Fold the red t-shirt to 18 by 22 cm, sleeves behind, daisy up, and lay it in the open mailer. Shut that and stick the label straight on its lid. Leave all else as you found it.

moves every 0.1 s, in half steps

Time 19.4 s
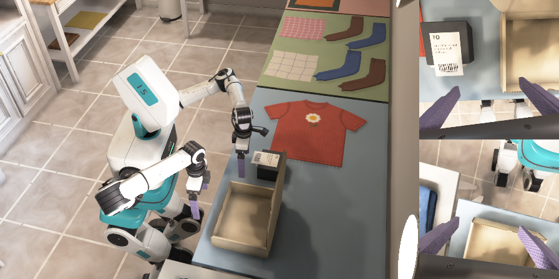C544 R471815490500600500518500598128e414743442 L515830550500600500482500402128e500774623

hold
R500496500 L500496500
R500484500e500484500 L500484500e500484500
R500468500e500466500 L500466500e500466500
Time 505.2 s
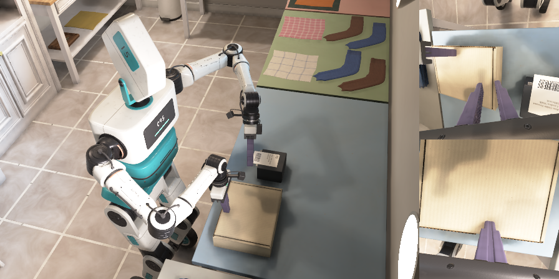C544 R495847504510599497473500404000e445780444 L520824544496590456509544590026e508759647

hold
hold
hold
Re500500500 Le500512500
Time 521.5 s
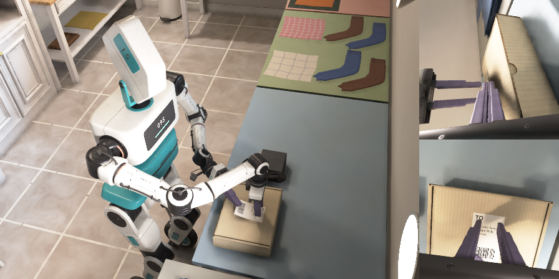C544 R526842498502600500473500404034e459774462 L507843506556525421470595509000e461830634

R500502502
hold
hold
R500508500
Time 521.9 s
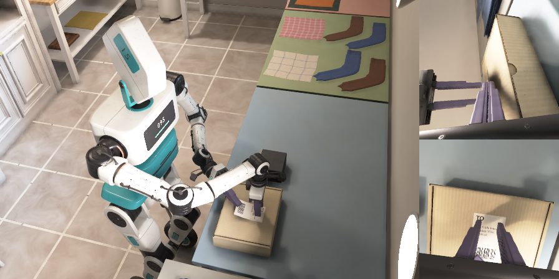C544 R526842499502600500473500404034e459774463 L507843506556525421470595509000e461830634

R502514500
R502516500
R502514500
R500512500
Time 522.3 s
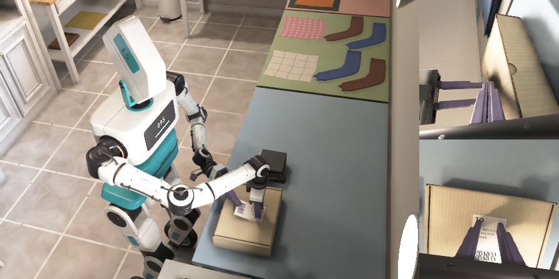C544 R526845499502600500473500404034e459776463 L507843506556525421470595509000e461830634

R500510500
R500508500
R500508500
R500506500
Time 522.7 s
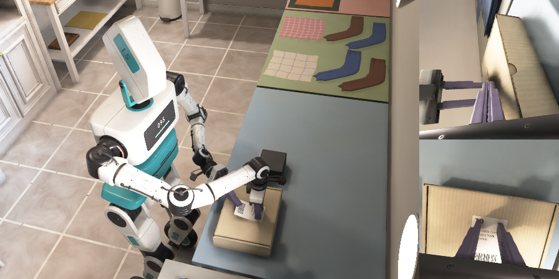C544 R526847499502600500473500404034e459776463 L507843506556525421471595509000e461830634

R500506500
hold
hold
L500498500
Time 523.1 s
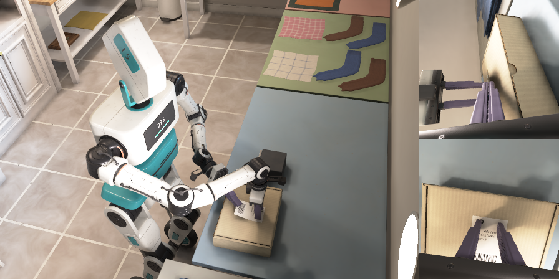C544 R526848499502600500473500404034e459777464 L507843506556525421471595509000e461830634

R500506500 L500494500500500500514
L502494500
L500494500
L500496500
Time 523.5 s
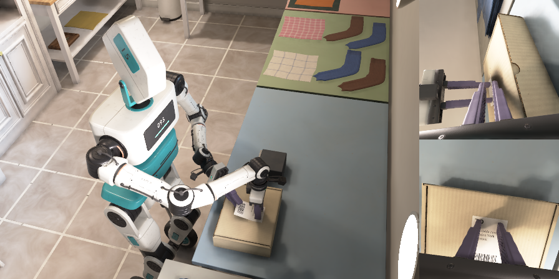C544 R526848499502600500473500404034e459777464 L508842506556524421471595509014e462830634

L500496500
hold
hold
L498500504
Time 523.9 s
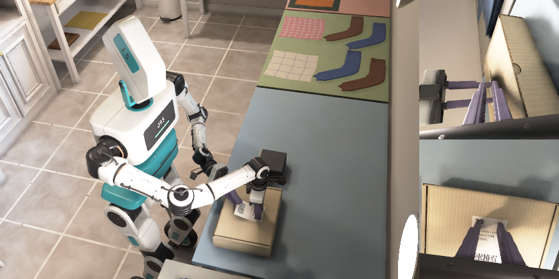C544 R526848499502600500473500404034e459777464 L508842506556524421471595509014e462830634

L497500508
L493500512
L491500515
L487500519
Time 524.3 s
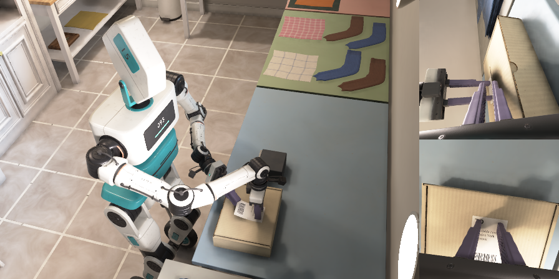C544 R526848499502600500473500404034e459777464 L506841509556524421471595509014e461829637

L485498521e491490523
L485496523e494488524
L483494523
L485490523
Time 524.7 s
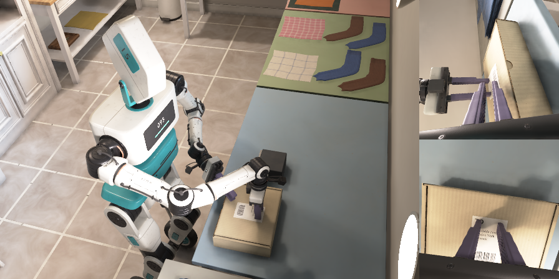C544 R526848499502600500473500404034e459777464 L502840514556525421471595509014e459827642

L487490521
L493492512
hold
hold
hold
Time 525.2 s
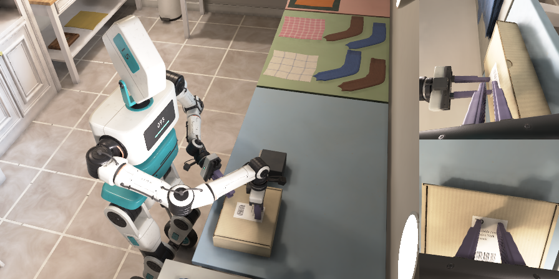C544 R526848499502600500473500404034e459777464 L501839517556525421471595509014e457825645

R500500500 L503492516498504498507
R498494500 L504482534496508494514
R490488503 L507478542494510492500
R480486505 L505476542494510492522
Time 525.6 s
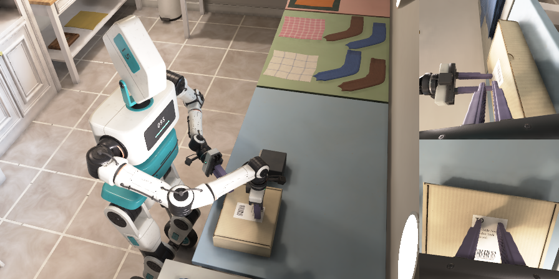C544 R526847499502600500473500404034e459776463 L501836521553521418473596508014e458819653

R470492508 L507478542496510492500
R467498510 L507480542496510492513
R471504510 L507480542496508492500
R478508505 L507480544494508492520
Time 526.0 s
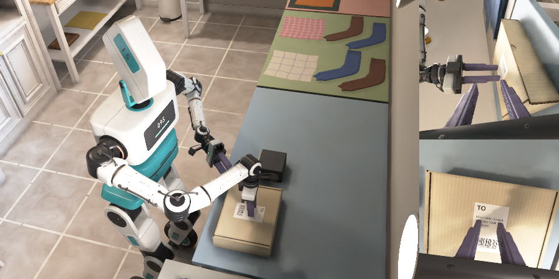C544 R519846501502600500473500404034e456777458 L503831532547515413480598506048e455810663

R486512503 L509480544496508492500
R494512502 L509484544498508494520
R500510500 L511484545498508496500e387514485
R500506500 L511488549498506496520e390518473
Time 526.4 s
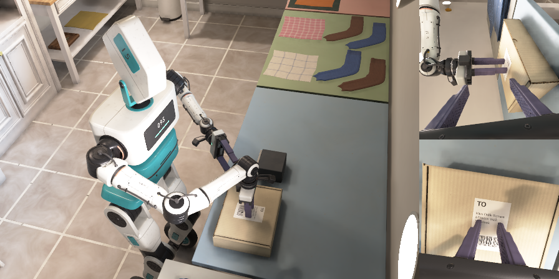C544 R517848501502600500473500404034e455778457 L504827542542511410485599505088e436808665

L511488549498506494500e422510477
L513484547496508494520e451502485
L513486549496508494500
L511486545496508494500
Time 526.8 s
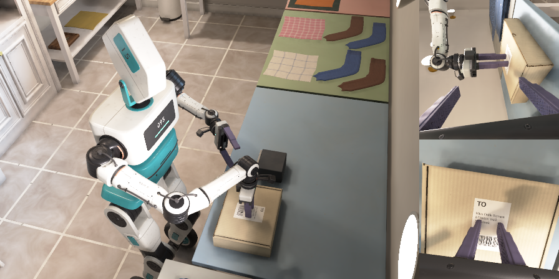C544 R517848501502600500473500404034e455778457 L507824553537508407489599504128e423809661

L508490528
hold
L502500500
hold
hold
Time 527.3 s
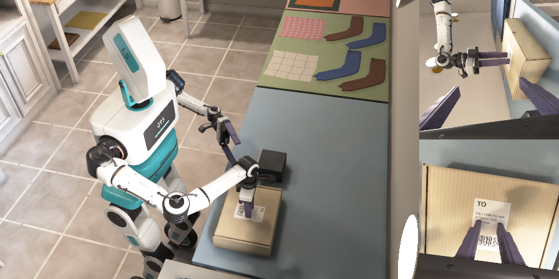C544 R517848501502600500473500404034e455778457 L507823556535506406490599503128e422809661

R500500500
R498494500
R490488503
R480484505
R470490508
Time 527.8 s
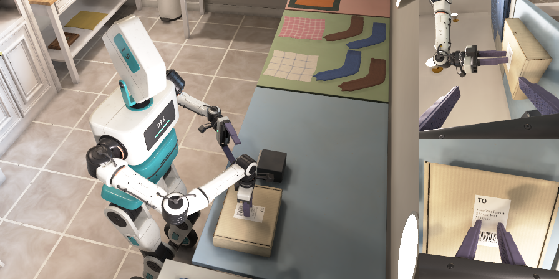C544 R516846502502600500473500404034e455777456 L507823556535506407490599503128e422809661

R467498510
R470506508
R478508507
R488510505
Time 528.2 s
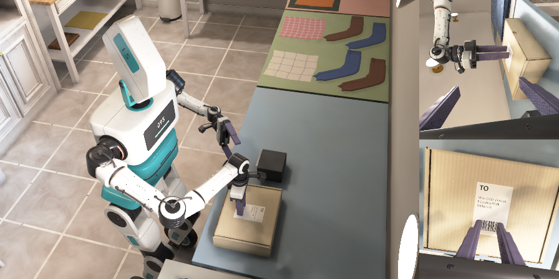C544 R509846503502600500473500404034e452778453 L507823556535506407490599503128e422809661

R494512502
R498510500
R500506500
hold
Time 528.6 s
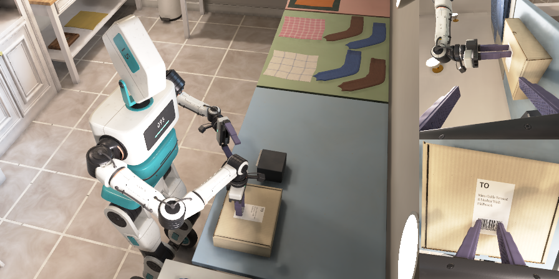C544 R508848504502600500473500404034e452779453 L507823556535506407490599503128e422809661

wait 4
R502506500
hold
R500504500500500500500
hold
hold
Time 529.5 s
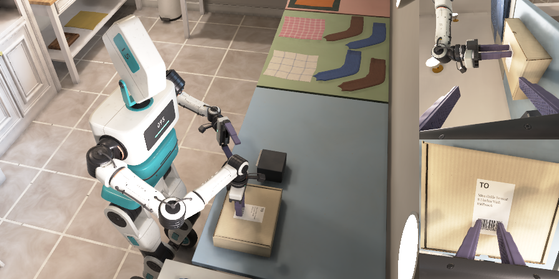C544 R508848504502600500473500404034e452779453 L507823556535506407490599503128e422809661

R500496500
R500488500500500500510
R500476498502500498500
R498468496502500496519
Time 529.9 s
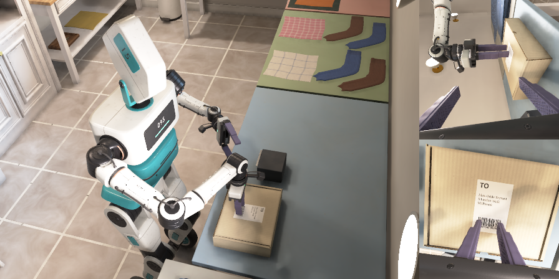C544 R508845504503600500473501404034e452778452 L507823556535506407490599503128e422809661

R494464492502500496500
R491464491502500496525
R491464489502500496500
R491464489504500496511
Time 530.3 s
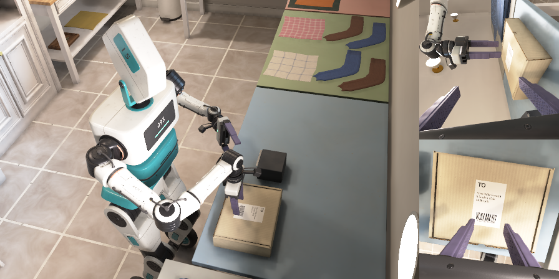C544 R506837501506600502473503404073e450775448 L507823556535506407490599503128e422809661

R487464487504500496500
R485464483502500496511
R483464477502500496500
R480464475504500494511
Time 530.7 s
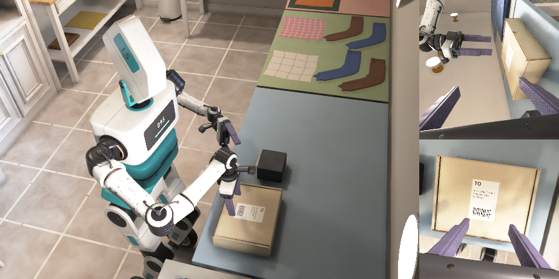C544 R503829497510599504473506404095e445772442 L507823556535506407490599503128e422809661

R476462471504500494500
R474462468502500496511
R472464466502500496500
R470464462504500496510
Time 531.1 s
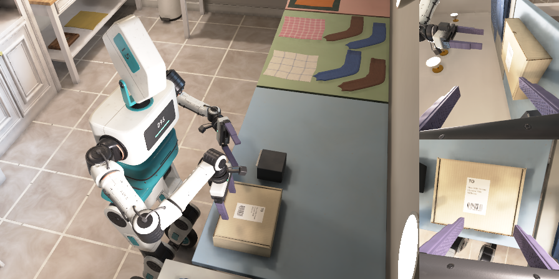C544 R498821491514599506474509404107e437769434 L507823556535506406490599503128e422809661

R467462458504500494500
R463464456502500494511
R461464454502500496500
R463466454504500496500
